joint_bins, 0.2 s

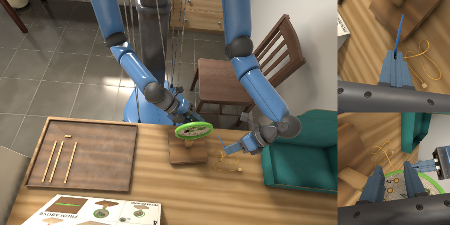R joints -22 1 97 39 -52 27, 513 84 166, 45 73 -52, 3 57 82, 36. L joints 9 36 57 33 -97 16, 636 179 159, 0 -55 -83, -38 77 -51, 3. Torso joints 772. Base. Camera 786 -133 857, -44 14 -89, 19 98 6

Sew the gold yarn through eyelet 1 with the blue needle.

128 127 129 128 128 128 97 120 137 105 152 139 77 0 128 128 128 128
